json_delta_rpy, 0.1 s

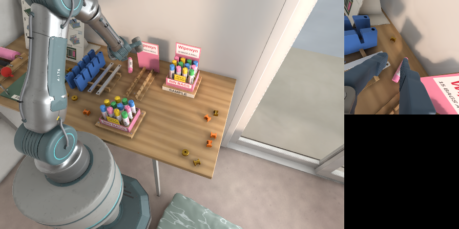R 646 98 125, 63 41 -66, 66 -73 17, 34. Base. Camera -137 -446 827, 57 18 -80, 33 -94 2

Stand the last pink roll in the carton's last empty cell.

{"arm": {"position": {"x": -1.7, "y": -2.3, "z": -10.4}, "rotation": {"roll": 1.7, "pitch": 2.5, "yaw": -4.0}}}
